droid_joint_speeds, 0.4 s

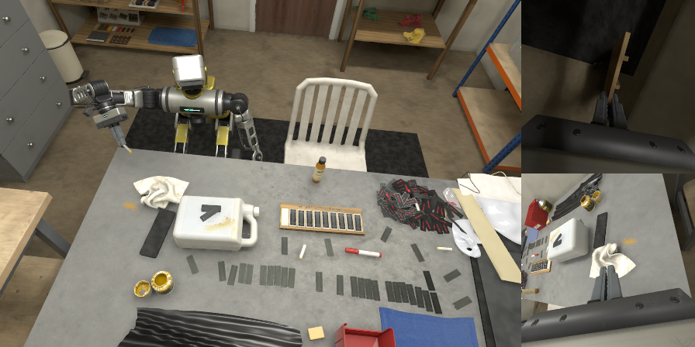R joints 125 56 -77 101 104 -83 54, 461 -193 916, 61 37 -70, 12 -91 -39, 1. L joints 21 18 -39 29 -79 -9 37, 507 336 156, 74 12 -66, 66 10 75, 5. Torso joints 23. Base. Camera 1250 328 1848, -59 1 -81, -4 100 4

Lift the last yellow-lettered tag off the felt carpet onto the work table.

[0.00, 0.00, 0.00, 0.00, 0.00, 0.00, 0.00, 1.00, -0.01, 0.00, 0.01, 0.02, 0.03, 0.00, -0.04, 1.00, 0.000, 0.004, 0.000, 0.001]
